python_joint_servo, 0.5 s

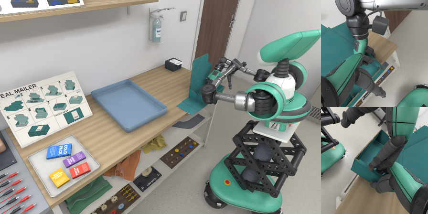R joints 60 39 -40 93 85 -89 -54, 520 -140 810, 0 -7 -100, -5 100 -7, 6, tips 15 37 124, 21 58 125, 4 58 125, -12 57 121, -27 56 109. L joints 86 9 -74 107 51 -97 73, 426 -121 879, -18 -1 -98, -94 28 18, 96, tips 15 12 123, 21 -103 125, 4 -105 126, -12 -105 122, -28 -104 102. Torso joints 166. Base. Camera -104 1180 1643, 53 -59 -61, -72 -70 5
right.servo_j([1.045, 0.673, -0.706, 1.621, 1.476, -1.561, -0.944])
right.gripper.move(0.006)
right.move_thumb(0.015, 0.037, 0.124)
right.move_index(0.021, 0.058, 0.125)
right.move_middle(0.004, 0.058, 0.125)
right.move_ring(-0.012, 0.057, 0.121)
right.move_little(-0.027, 0.056, 0.109)
left.servo_j([1.493, 0.159, -1.284, 1.864, 0.892, -1.696, 1.266])
left.gripper.move(0.096)
left.move_thumb(0.015, 0.012, 0.123)
left.move_index(0.021, -0.103, 0.125)
left.move_middle(0.004, -0.105, 0.126)
left.move_ring(-0.012, -0.105, 0.122)
left.move_little(-0.028, -0.104, 0.102)
torso.move(0.166)
base.move(0.000, 0.000, 0.000)

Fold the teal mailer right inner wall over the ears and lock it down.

right.servo_j([1.045, 0.691, -0.674, 1.652, 1.504, -1.558, -0.922])
right.gripper.move(0.010)
right.move_thumb(0.014, 0.035, 0.124)
right.move_index(0.020, 0.060, 0.125)
right.move_middle(0.004, 0.060, 0.125)
right.move_ring(-0.012, 0.058, 0.121)
right.move_little(-0.027, 0.058, 0.109)
left.servo_j([1.606, 0.342, -1.282, 2.024, 0.998, -1.637, 1.139])
left.gripper.move(0.091)
left.move_thumb(0.014, 0.005, 0.124)
left.move_index(0.021, -0.095, 0.125)
left.move_middle(0.004, -0.098, 0.125)
left.move_ring(-0.013, -0.098, 0.122)
left.move_little(-0.028, -0.099, 0.105)
